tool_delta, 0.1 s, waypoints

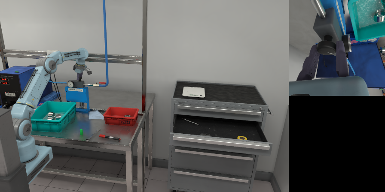R -486 551 1817, -22 96 14, -25 8 -96, 33. Base. Camera 899, 0 35 94, 100 -1 0

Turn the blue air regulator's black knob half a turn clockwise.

R492497501511503558467 B500500500
